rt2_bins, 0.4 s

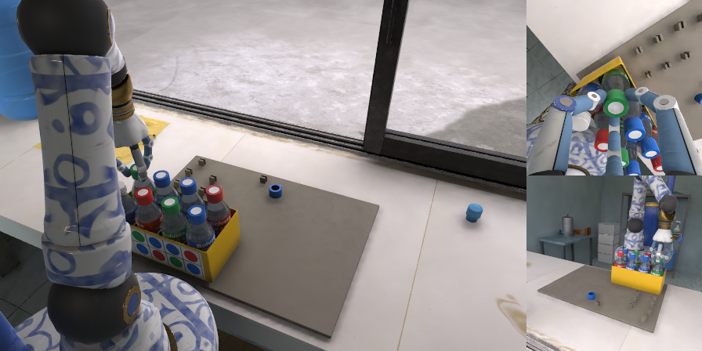R 319 328 177, 1 0 -100, 72 -69 1, 31, tips 0 -21 146, 22 13 146, -20 12 146. Base. Camera -18 -388 748, 56 54 -63, 67 -74 -3

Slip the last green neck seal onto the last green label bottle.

0 128 128 130 128 128 128 194 128 119 131 137 134 131 119 134 132 128 128 128
